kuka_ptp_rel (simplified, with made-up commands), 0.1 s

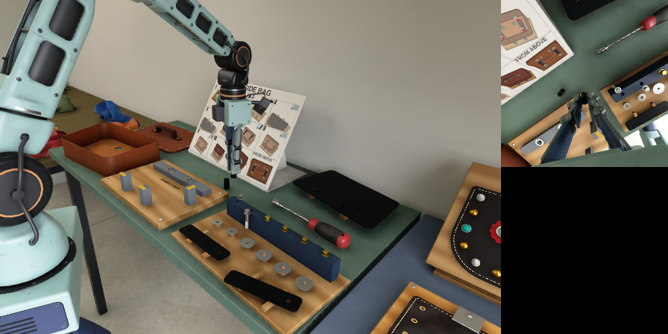R joints -30 26 -5 97 2 57 22, 479 220 110, 0 0 -100, 3 -100 0, 15. Torso joints 320. Base. Camera 194 -549 477, 36 83 -41, 92 -39 2

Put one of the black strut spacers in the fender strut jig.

PTP_REL {A1 -2.22, A2 -1.06, A3 0.51, A4 1.36, A5 -0.31, A6 -0.33, A7 2.83}
GRIP(0.0)
